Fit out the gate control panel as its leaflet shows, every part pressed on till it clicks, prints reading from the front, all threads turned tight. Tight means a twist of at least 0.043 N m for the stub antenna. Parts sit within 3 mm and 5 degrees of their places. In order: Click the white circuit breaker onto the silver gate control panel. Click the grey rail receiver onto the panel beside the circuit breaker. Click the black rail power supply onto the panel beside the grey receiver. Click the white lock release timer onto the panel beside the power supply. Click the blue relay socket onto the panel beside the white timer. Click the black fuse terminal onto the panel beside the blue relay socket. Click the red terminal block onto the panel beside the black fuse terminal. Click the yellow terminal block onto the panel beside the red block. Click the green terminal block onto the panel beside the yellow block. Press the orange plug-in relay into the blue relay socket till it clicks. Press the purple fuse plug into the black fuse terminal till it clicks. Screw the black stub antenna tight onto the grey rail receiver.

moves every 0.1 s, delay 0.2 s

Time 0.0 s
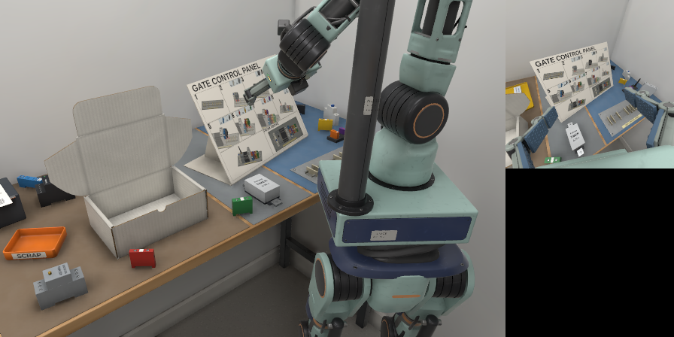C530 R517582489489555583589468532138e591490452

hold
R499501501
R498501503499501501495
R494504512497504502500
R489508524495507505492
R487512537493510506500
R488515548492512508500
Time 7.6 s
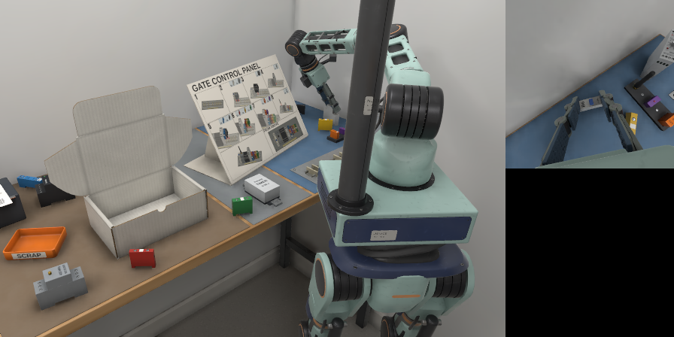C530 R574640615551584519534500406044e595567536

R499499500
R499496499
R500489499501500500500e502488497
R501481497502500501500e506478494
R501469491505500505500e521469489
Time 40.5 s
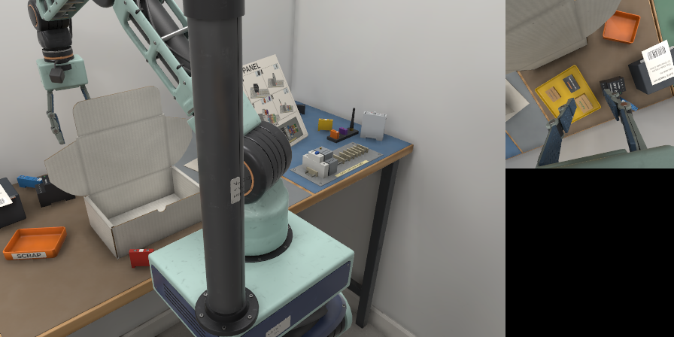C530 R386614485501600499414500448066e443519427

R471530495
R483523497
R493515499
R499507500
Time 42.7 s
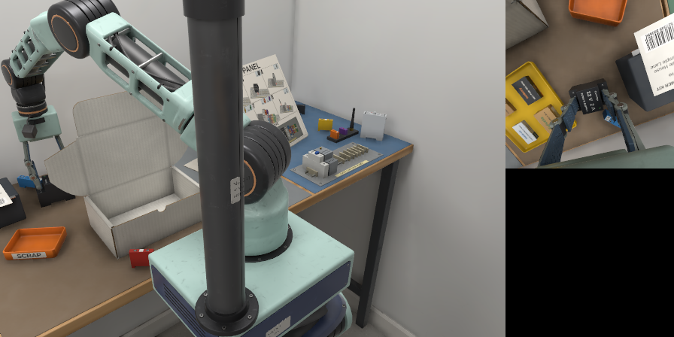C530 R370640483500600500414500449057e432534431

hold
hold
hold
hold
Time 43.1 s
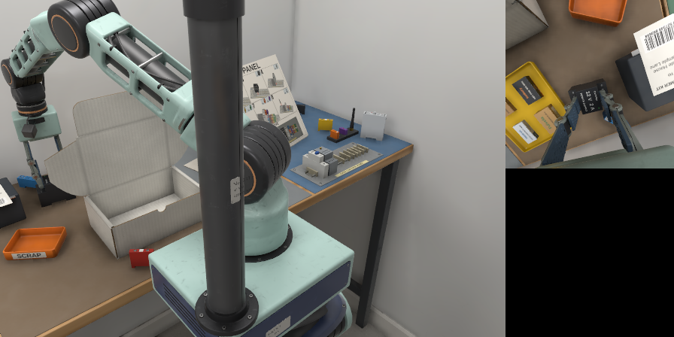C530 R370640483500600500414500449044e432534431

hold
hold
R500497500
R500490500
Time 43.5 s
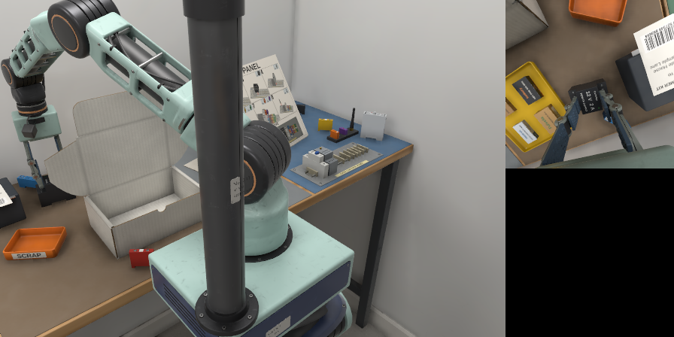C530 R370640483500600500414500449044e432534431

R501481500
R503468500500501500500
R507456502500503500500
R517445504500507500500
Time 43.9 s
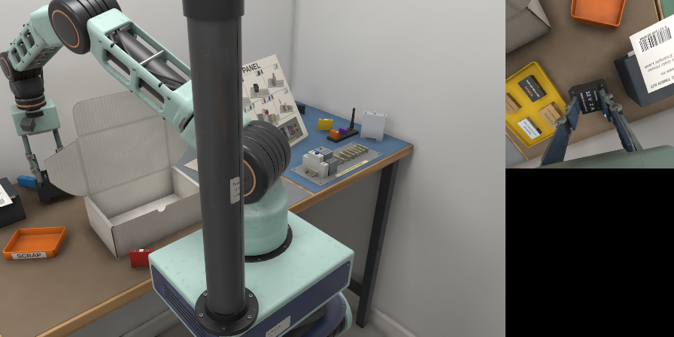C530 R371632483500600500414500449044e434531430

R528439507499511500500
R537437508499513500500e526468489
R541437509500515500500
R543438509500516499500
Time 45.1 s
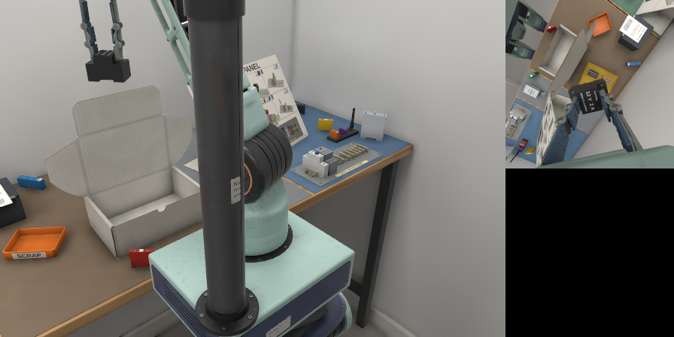C530 R421555495499600500401499512044e467501422

R559484513500522500500
R563506515500523500500
R566521515500525499500
R565530515500524499500
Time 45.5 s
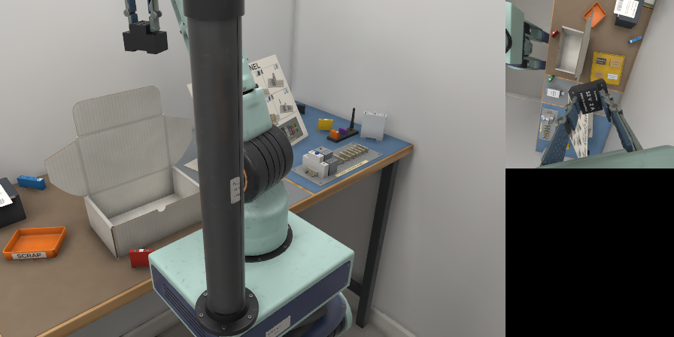C530 R446547501499600500410499544044e476498421

R565533515500522500500
R565534515500518500500
R566534515500514499500
R566534515500509499500
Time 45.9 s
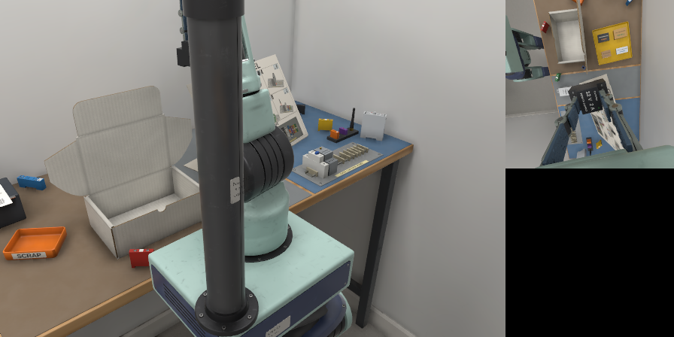C530 R474561508499600500430499571044e483496421

R566534515e503506519
R565533515
R566534515
R565534515
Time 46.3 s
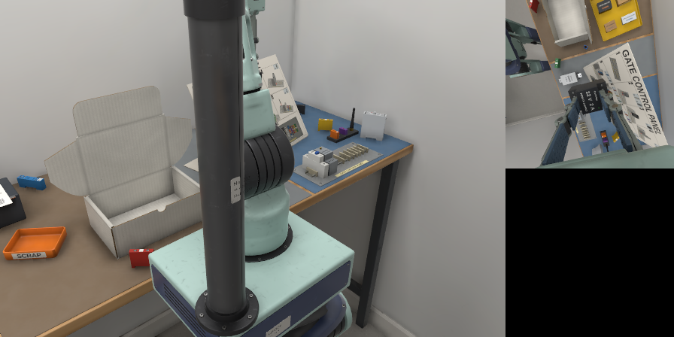C530 R503576515499600499436500577044e485498429

R566534515
R566534515
R564534515
R563535515
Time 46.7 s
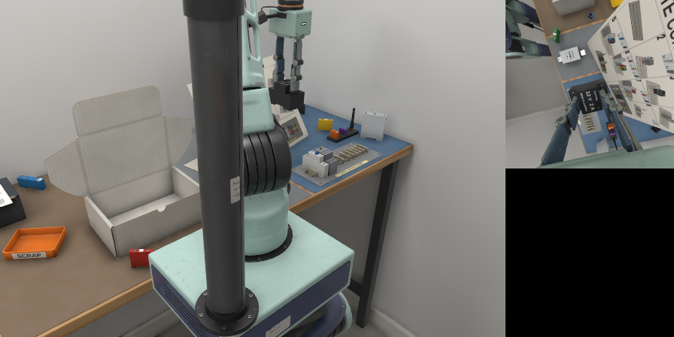C530 R531591521499600499436500577044e492506445

R561538515
R551545513
R539551510
R522554507
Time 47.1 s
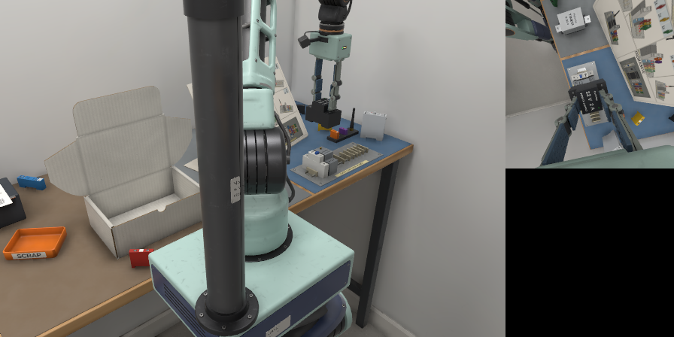C530 R557608527499600499436500577044e505518460

R511553504
R502542502
R499526501e498511508
R498512500
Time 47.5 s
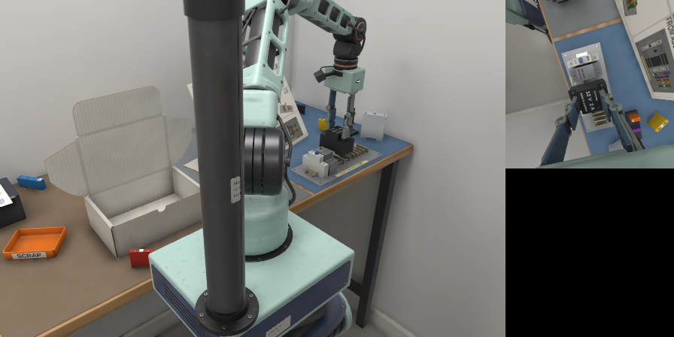C530 R564630529500600500436500577044e511528467

R498505501
R499501501
hold
hold
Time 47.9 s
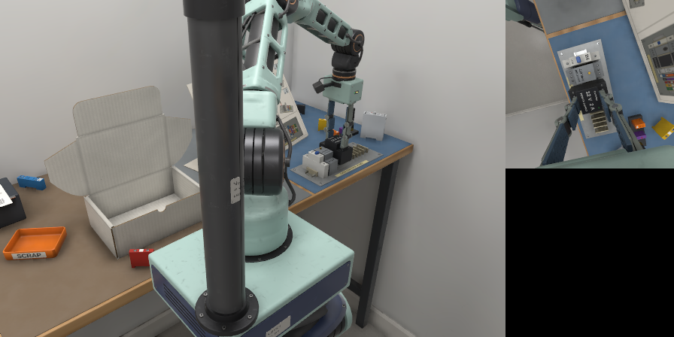C530 R564633529500600500436500577044e510529469

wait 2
R497499500
R496500500500500499500
R497503500
R499506499
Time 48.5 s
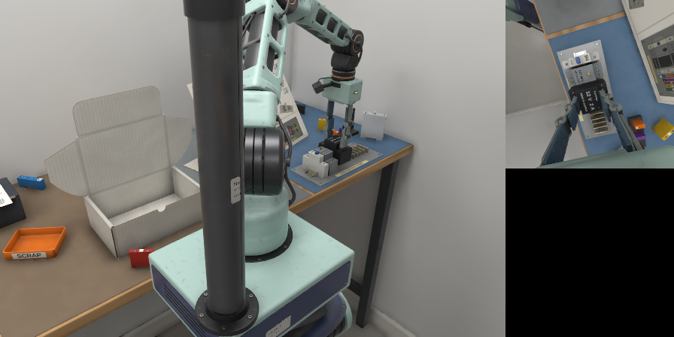C530 R563633529500600500436500576044e509529469

R500508499
R500508500
R500508500
R500508500
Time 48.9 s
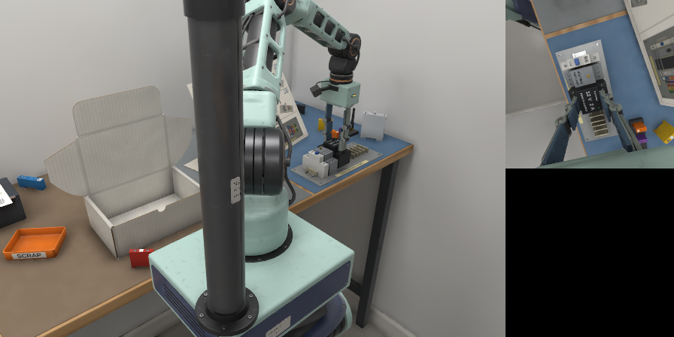C530 R563637529501600500436500577044e509530469

R500507500
R500508500
R500512500
R499515500
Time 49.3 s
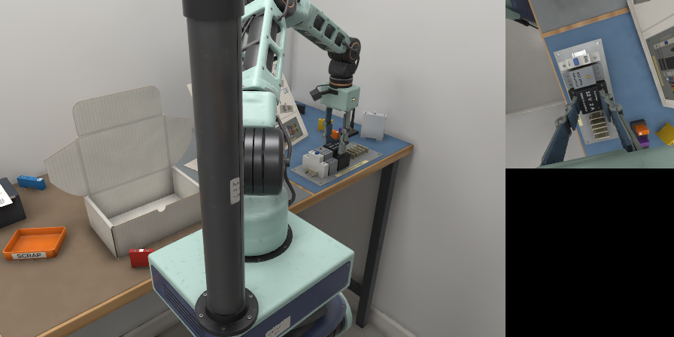C530 R563638529500600500436500577044e509531470

R499519501
R499522501
hold
hold
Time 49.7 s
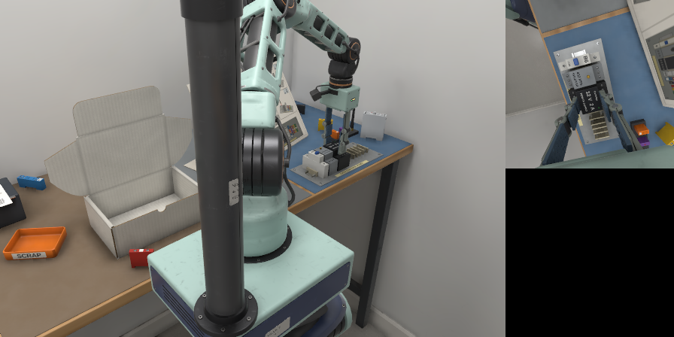C530 R563638529501600500436500577044e509532470

R500515501
R500509501
R500505501
R500502501
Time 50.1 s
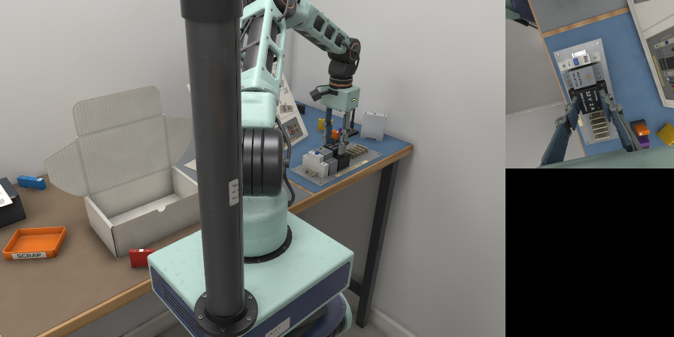C530 R563638529501600500436500577044e509531470

hold
hold
R500500501
R500499501
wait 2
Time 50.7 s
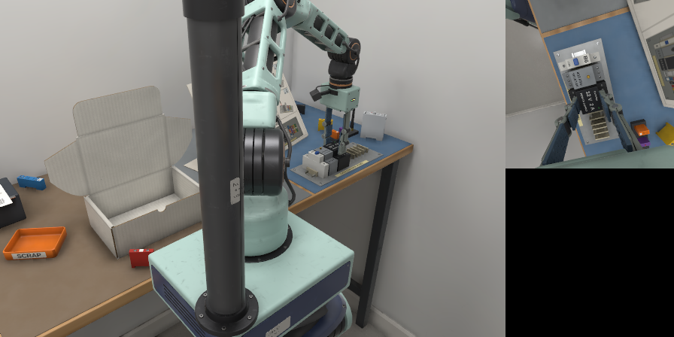C530 R563638529501600500436500577044e509531470

hold
R500499501500500500516
hold
hold
hold
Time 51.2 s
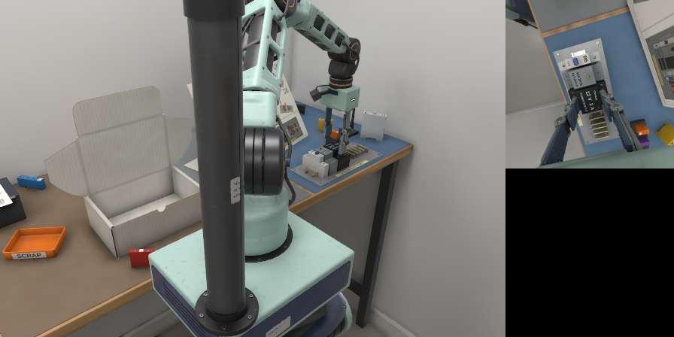C530 R563638529501600501436500577056e509531470

R500500499
R500499499
R500496500500501500500
R501491502501503500500
R505488506503509499503
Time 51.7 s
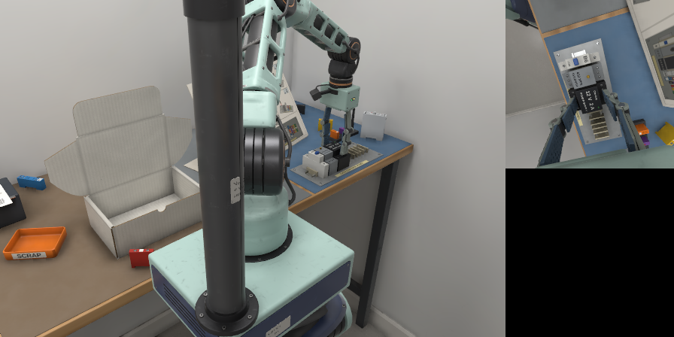C530 R563638529501600500436500577060e509530469

R509487510505519499500
R513489514508527499506
R517492518510534499500
R519494520512538500504
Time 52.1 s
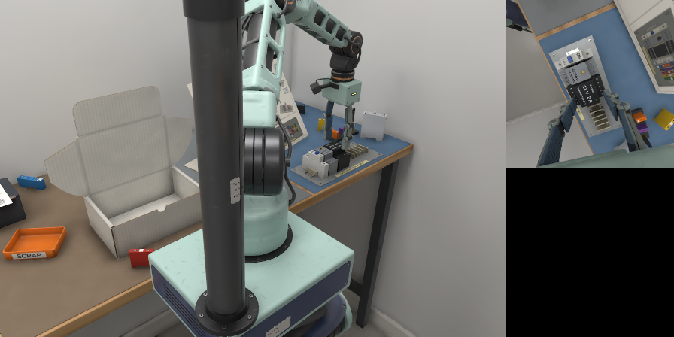C530 R565633532502600506453496588065e509529469

R519495521513539501500
R520494521514538502504
R520494521515538504500e497506504
R519495521516538506504
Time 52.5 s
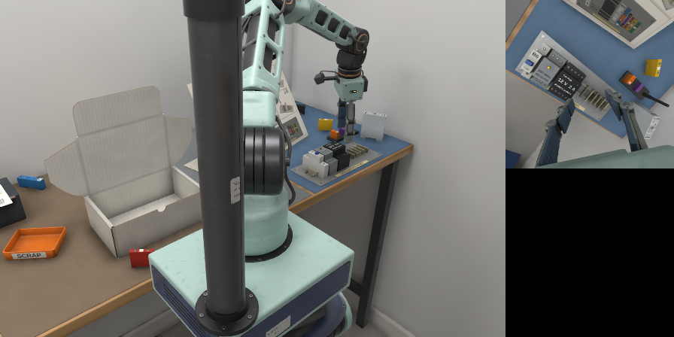C530 R574630541509598520507479598073e508531470

R519496522517538507500
R520494522517537508503
R520495520517536510500
R519495520518535512504
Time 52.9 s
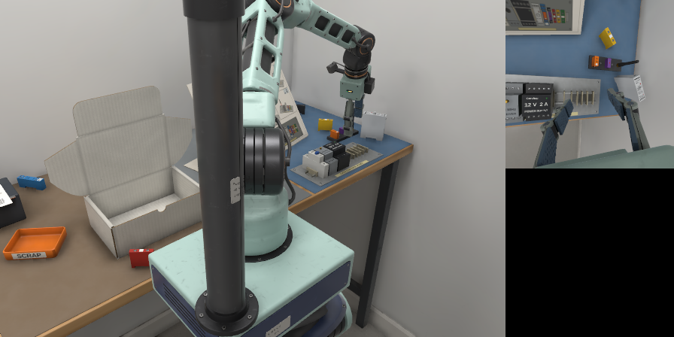C530 R582628550516592536560463571082e508534472

R519495521519534513500
R520494521520533514504
R519495521520532515500
R519495521520531516503
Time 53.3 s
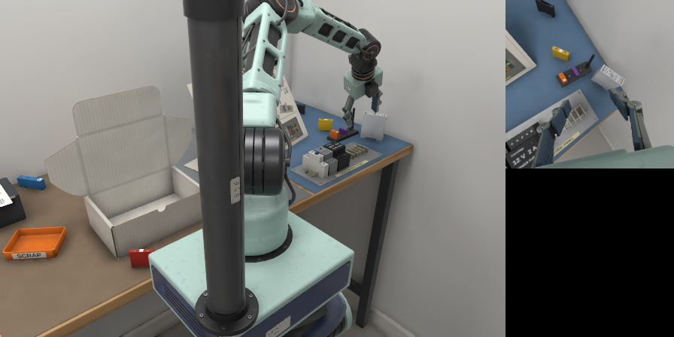C530 R590625559521584549592465520089e512537473

R518496519520528516500
R515499515517523514500e507508503
R510503510511515509500e505508503
R504504507506508505500
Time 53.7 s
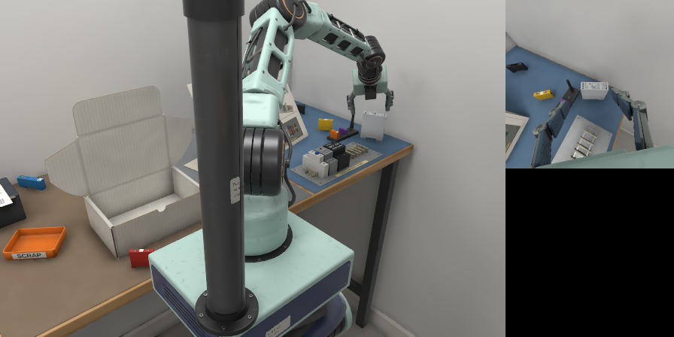C530 R598623568527574562595490470096e516540474

R502503503503504502500
hold
R500501500
hold
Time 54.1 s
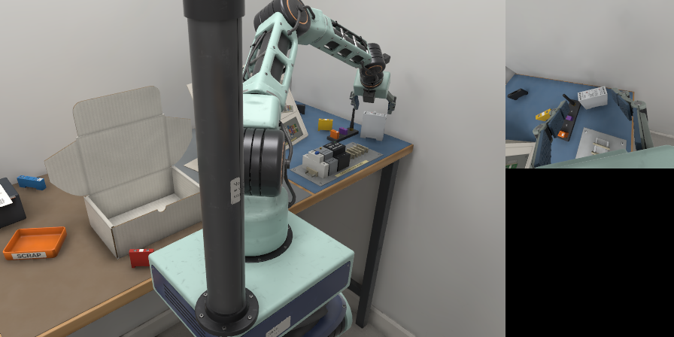C530 R600625570529571564591500459096e517541475

hold
R501502500
R501504501
R503510502
R505515503500501500497
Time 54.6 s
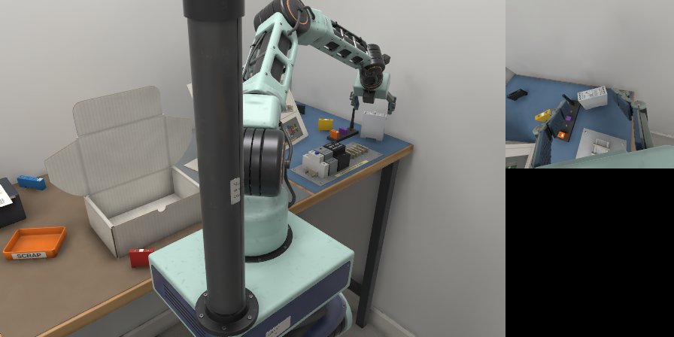C530 R601625570529571564591500459096e517542475

R506520506
R505522510501500500495
R505524510
R505524510500500500497
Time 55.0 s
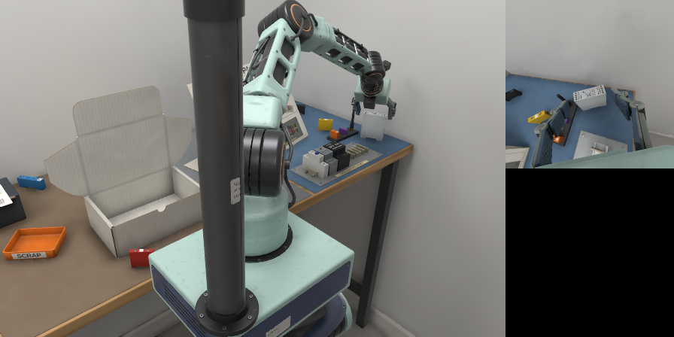C530 R603632572530571564591500458091e521548477

R503521510
R503518508
R503511505
R502504503
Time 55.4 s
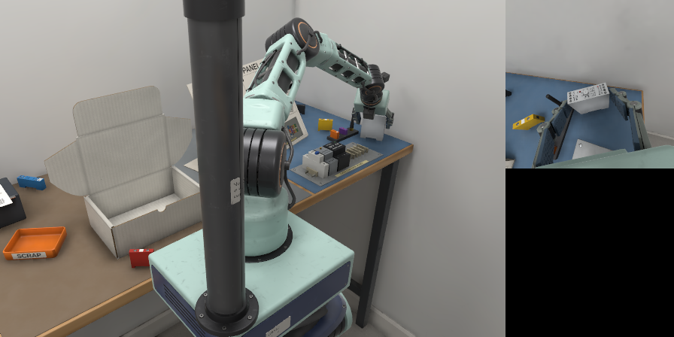C530 R604642577529571564591500458087e524557479

R500501501
hold
hold
R500500500500500500476
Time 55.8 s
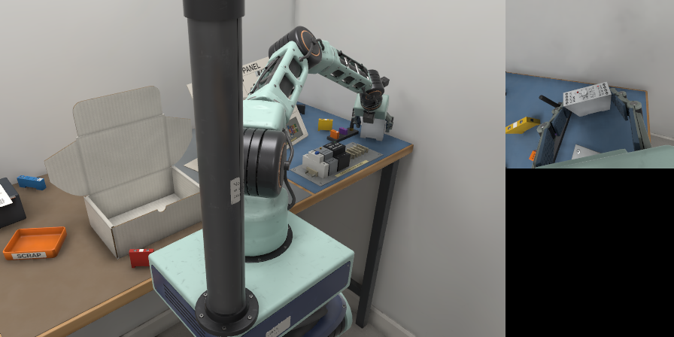C530 R605644578529571564591500458087e525559479

hold
hold
hold
R500500500
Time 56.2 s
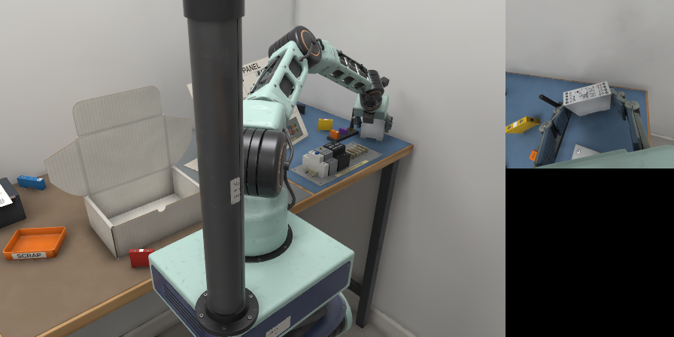C530 R605644578529571564591500458075e525559479

hold
hold
hold
R500499500
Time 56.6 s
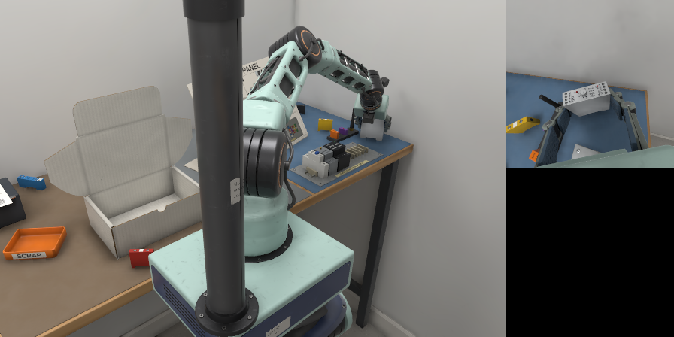C530 R605644578530571564591500458074e525559479

R500497500
R500490499
R498482496500501500500
R491471490500503501500e481476498
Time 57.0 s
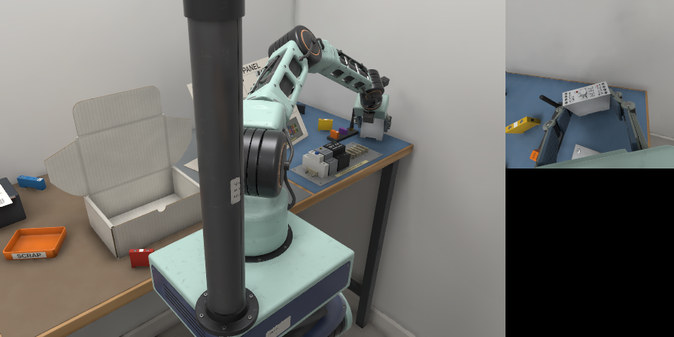C530 R605643578529571564591500458074e525557479

R484464482499506501500
R476464472499509500500
R470471463499511501500
R465482457498513501500
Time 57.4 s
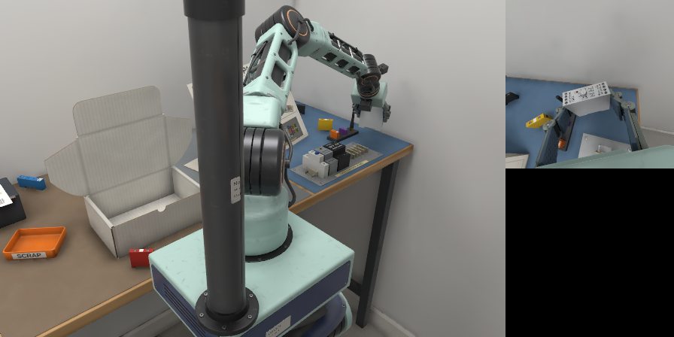C530 R599629570534571562587500451074e513543476

R462493454498514501500
R460503453499515500500e454473481
R462511453500515500500e458481483
R467520459500512500500e459497492
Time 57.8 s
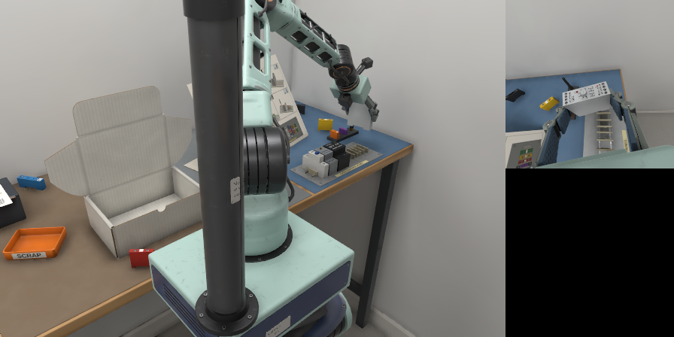C530 R583625551545572553576501435074e494527467

R474527466499510500500e457515501
R483526477499507500500e464522506
R491520489e478520507
R498512495
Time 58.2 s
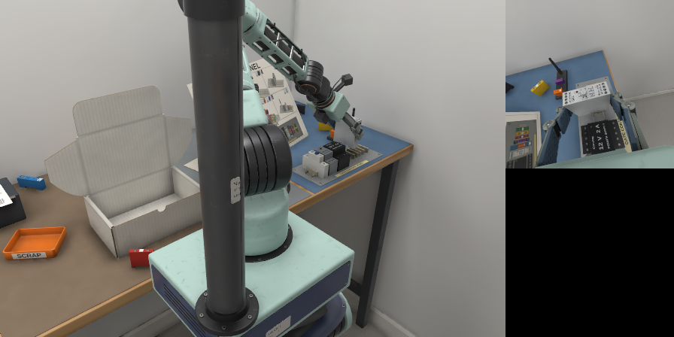C530 R572633537552572546565501424074e476531466

R500505499
hold
hold
R500500500
